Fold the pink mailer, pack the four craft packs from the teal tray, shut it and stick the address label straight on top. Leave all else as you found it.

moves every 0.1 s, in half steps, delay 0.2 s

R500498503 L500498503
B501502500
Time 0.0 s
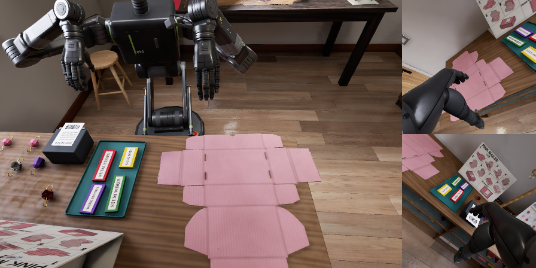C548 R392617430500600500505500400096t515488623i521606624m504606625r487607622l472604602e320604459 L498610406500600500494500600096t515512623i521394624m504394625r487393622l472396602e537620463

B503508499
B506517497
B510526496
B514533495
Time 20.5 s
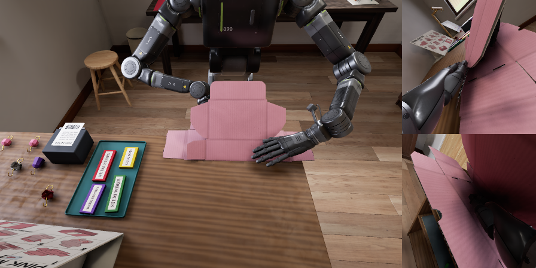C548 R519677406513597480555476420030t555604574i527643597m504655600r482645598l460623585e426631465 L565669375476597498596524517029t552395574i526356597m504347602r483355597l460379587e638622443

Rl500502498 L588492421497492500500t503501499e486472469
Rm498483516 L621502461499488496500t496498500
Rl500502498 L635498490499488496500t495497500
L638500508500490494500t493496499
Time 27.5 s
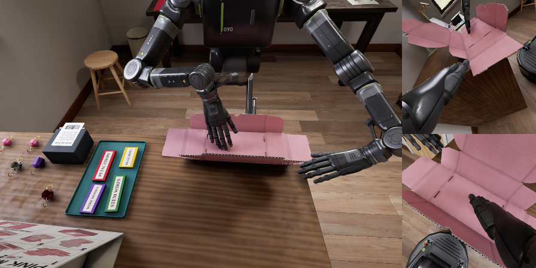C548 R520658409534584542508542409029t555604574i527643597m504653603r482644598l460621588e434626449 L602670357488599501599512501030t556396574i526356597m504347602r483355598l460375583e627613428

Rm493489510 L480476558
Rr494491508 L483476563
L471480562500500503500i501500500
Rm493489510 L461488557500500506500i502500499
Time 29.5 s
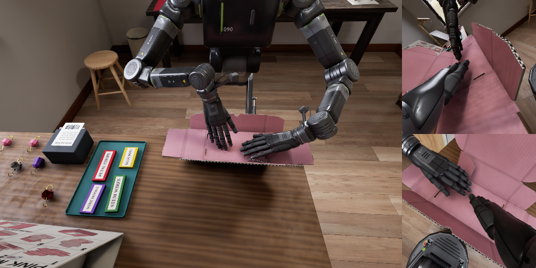C548 R520658410534584542508542409030t555604574i527643597m504653602r482645598l460621588e434626449 L557675384476597499597524501030t556396574i527356597m505347602r482355598l460376584e633630446

Ll500502502
Li500501500
Li500497496
L500500500l499500500
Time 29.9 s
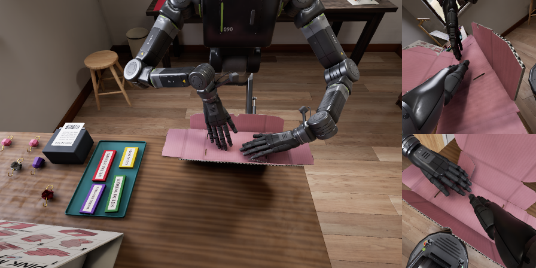C548 R520658410534584542508542409030t555604574i527643597m504653602r482645597l460621588e434626449 L558675384476597499597524501028t556396574i526359600m505347602r482355598l460378585e633630446

L530488510501500496500
L572472525500500489500
Rm493490511 L603464526499500487500
L614470518500500489500i500501500l500499500
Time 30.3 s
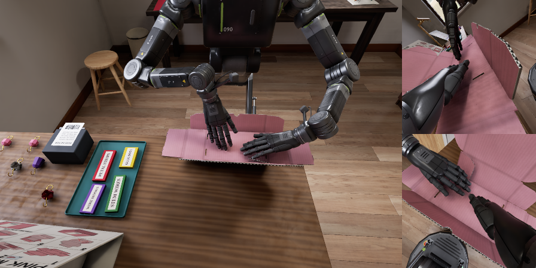C548 R520658410534584542508542409029t555604574i527643597m504653602r483645597l460621588e434626449 L560674385477597500597523501028t556396574i526359600m505347602r482355598l460378586e635629447

Rm493490510 L619476508503500492500i501497497l500499499
Rr494491509 L616480502502500493500
Rm493490510 L619480499502500493500
Rm493491508 L617480501502500493500i500500499e539456521
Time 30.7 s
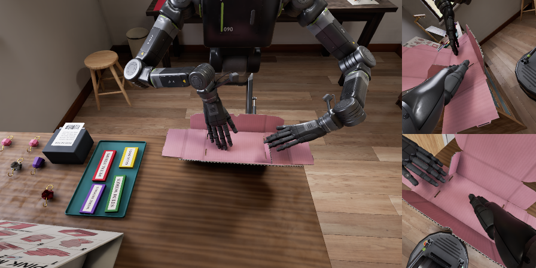C548 R520658410534584542508542410029t555604574i527643597m504653603r482645597l460621588e434626449 L583668389485599499599515501028t556396574i526361602m504347602r482355598l460377586e648621454

L583492534502500493500i500500499
L537508579i500500499
L506520610i500497496
Rm494490509 L501522616500500500500
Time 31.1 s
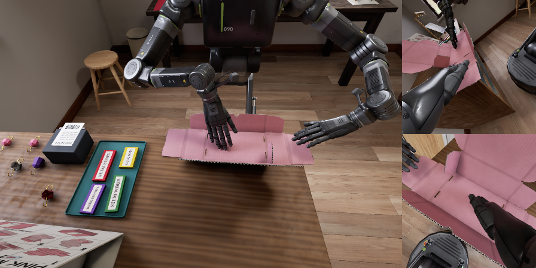C548 R520658410534584542508542410030t555604574i527643597m504653602r482645597l460621588e434626449 L607665391489599499599511502028t556396574i527360601m504347602r482355598l460378585e657613461

L499522617
L499520615
L474512580
L441504531
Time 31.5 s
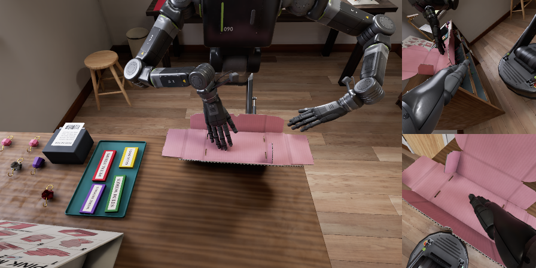C548 R520658410534584542508542410030t555604574i527643597m504654601r482645597l460621588e434626449 L608669415490599499599510502028t556396574i526360601m504347602r482355598l460378585e668601479

L419498500
L415494490
Rm494489511r495490509 L435488473e479550470
L467482451
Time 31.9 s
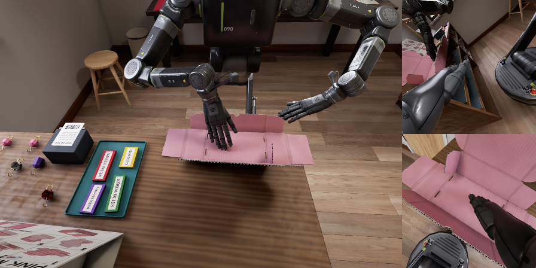C548 R520658410534584542508542410030t555604574i527643597m504654601r482645597l460621588e434626449 L598671426490599499599510502028t556396574i526360601m504347602r482355598l460378585e669599481

L486478433l501500501
Rr495490510 L490480429
L487486429l499500500
L480494430500500503500
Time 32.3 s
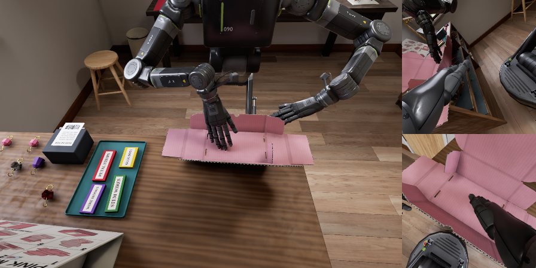C548 R520658410534584542508542410030t555604574i527643597m504654602r482645597l460621588e434626449 L590668419490599500599510501028t556396574i526360601m504347602r482355598l461378585e664609474

L470502437500498508500
L459508448500498508500
L444510459500498508500m497498498
L434512469500500508500m498498498
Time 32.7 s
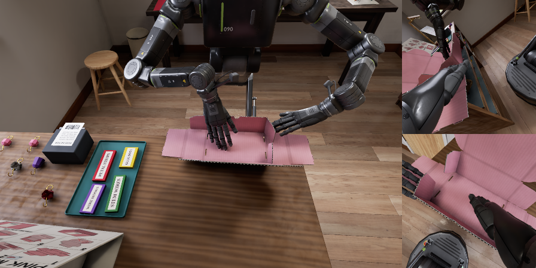C548 R520658410534584542508542410030t555604574i527643597m504653602r482645598l460621588e434626449 L586667403487599500599513501027t556396574i526360601m507349604r482356598l460378586e657617465

L434516477498500510500m499498498
Rm494489510 L435518482498500510500i501497495
L435522485500500511500i501496495
Rr495491509 L434524489500500511500i501496494m501500500
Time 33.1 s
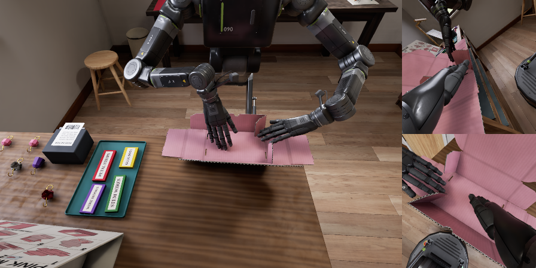C548 R520658410534584542508542409029t555604574i527643597m504653602r482645598l460621588e434626449 L573669396480598500598520502028t556396574i526360601m504347602r482355598l460378586e648624458

L438528496500500511500i501496494
Rm494490510 L443528505498500513500i500501500l500499499
Rr494492507 L460522508i500501500
L480510505i500501500
